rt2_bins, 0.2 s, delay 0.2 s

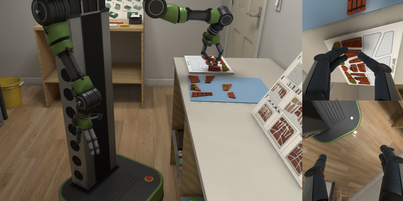R 57 -219 650, 12 -9 -99, 94 -32 14, 126, tips 0 -75 146, 12 74 147, -12 74 147. L 328 484 891, 14 15 -98, -97 -16 -16, 23, tips 0 21 146, 12 -19 147, -12 -19 147. Base. Camera 804 -941 1347, -46 77 -43, 85 52 1

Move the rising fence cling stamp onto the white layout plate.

0 128 128 128 128 128 128 0 128 128 128 128 128 128 128 128 128 138 81 128 127 134 75 209 128 128 128 128 128 128 128 128 128 128 128 128
